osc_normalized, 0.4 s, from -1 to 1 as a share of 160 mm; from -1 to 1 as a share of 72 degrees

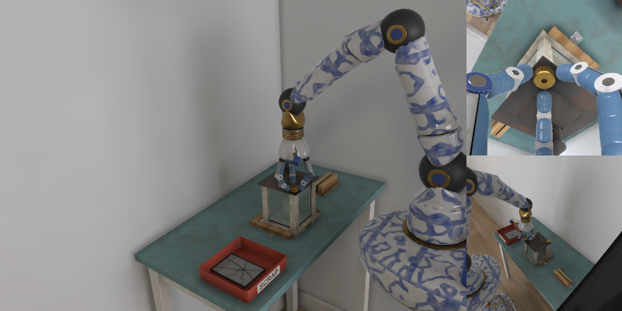R 448 47 175, 0 0 -100, 99 14 0, 31, tips 0 -23 147, 20 12 146, -20 12 146. Base. Camera -168 1001 773, 61 -69 -40, -77 -64 -7

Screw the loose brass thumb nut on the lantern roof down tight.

[0.005, 0.000, -0.004, 0.008, -0.003, 0.704, 0.57, 0.000, 0.000, 0.000, 0.000, 0.000, 0.000, 0.000, 0.000, 0.000, 0.000, 0.000, 0.000]
